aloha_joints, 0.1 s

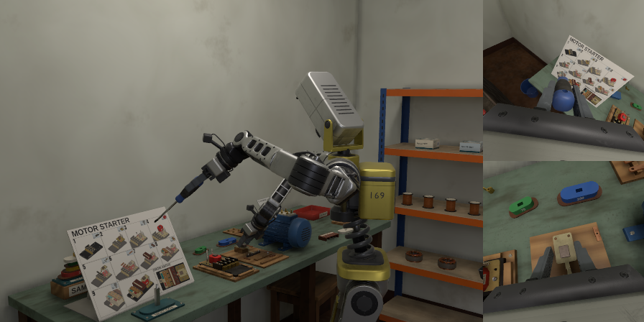R joints 81 63 -124 112 -159 62 114, 448 -365 51, 54 -33 -77, -51 -86 1, 41. L joints 139 72 -117 125 -109 67 57, 483 290 424, 79 0 -61, 0 -100 0, 32. Torso joints 471. Base. Camera 59 1747 717, 18 -97 -14, -98 -18 0
[2.428, 1.259, -2.034, 2.185, -1.898, 1.169, 0.999, 0.29, 1.413, 1.094, -2.163, 1.947, -2.773, 1.085, 1.989, 0.37, 0.471, 0.000, 0.000, 0.000]

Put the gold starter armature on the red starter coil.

[2.429, 1.260, -2.034, 2.185, -1.899, 1.169, 0.999, 0.21, 1.405, 1.096, -2.161, 1.950, -2.794, 1.087, 2.004, 0.01, 0.471, 0.000, 0.000, 0.000]
